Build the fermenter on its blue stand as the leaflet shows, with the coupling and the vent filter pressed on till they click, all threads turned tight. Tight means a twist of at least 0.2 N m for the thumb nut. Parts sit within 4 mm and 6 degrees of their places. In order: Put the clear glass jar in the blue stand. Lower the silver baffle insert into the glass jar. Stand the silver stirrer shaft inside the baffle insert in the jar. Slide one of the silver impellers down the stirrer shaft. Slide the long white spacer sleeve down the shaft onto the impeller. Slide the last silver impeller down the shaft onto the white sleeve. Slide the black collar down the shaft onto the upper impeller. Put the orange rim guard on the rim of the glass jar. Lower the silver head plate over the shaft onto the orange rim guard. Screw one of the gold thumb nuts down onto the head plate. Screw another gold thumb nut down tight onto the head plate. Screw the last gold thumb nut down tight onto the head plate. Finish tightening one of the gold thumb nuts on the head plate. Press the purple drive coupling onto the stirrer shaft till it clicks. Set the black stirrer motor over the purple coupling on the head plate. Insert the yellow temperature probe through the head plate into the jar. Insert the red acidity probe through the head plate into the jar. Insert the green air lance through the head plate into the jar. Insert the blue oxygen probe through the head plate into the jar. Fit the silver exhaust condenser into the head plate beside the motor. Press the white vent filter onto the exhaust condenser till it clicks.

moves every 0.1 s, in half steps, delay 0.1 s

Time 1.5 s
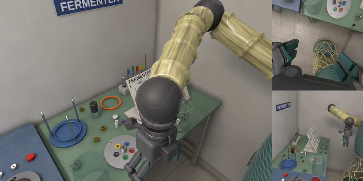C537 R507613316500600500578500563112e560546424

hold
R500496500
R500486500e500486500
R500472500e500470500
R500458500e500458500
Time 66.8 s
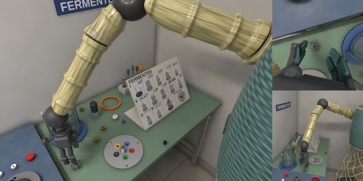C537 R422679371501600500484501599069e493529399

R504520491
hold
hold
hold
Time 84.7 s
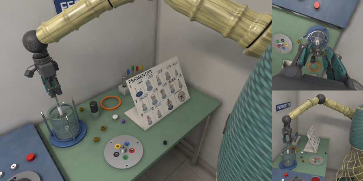C537 R400623419501600500435500576044e509518427

R500482500
hold
hold
hold
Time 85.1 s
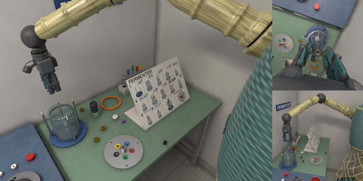C537 R399619419501600500435500576044e510516427

hold
R500520500e496514504
R500544500e493528508
R500564500
R500570500
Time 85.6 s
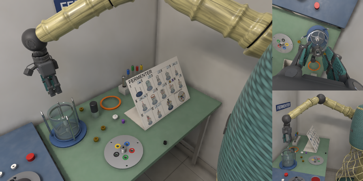C537 R399623419501600500435500576044e509519427

R501558497
R501542497
R500528500
R502522499
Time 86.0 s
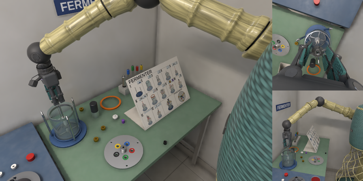C537 R399635419501600500435500576044e507525427

hold
R501504497
hold
hold
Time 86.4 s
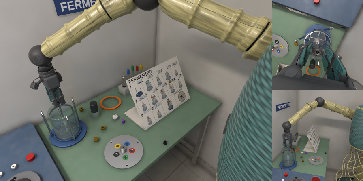C537 R399638419501600500435500576044e506526427

R500522500
R502544499
R502568499
R500580500e485550501
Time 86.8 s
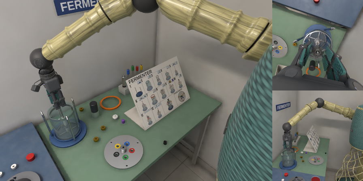C537 R399642419501600500435500576044e505528427

R502578499e486552503
R502566499
R502548499
R502534499
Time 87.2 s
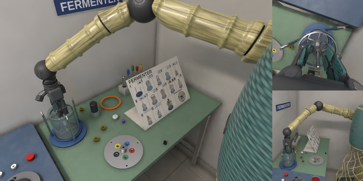C537 R399655419501600500435500576044e503537427

hold
hold
hold
R502490499
R502472499
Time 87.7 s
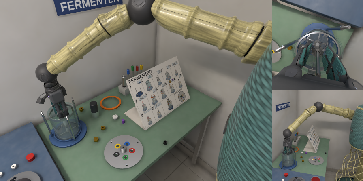C537 R399658419501600500435500576044e502539427

R500454500
R502446499
R500446500
R498450501e512474505
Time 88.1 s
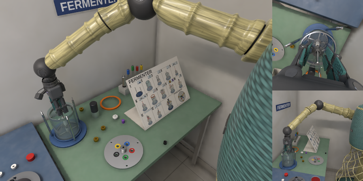C537 R400651419501600500435500576044e504533427

R498450501
R501448502
R501446497
R501446497
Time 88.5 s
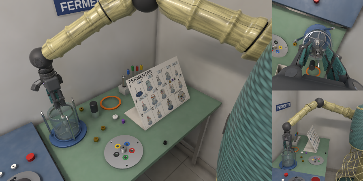C537 R399639419501600500435500576044e506527428

R499448498
R500450500
R500450500
R500452500e510480502
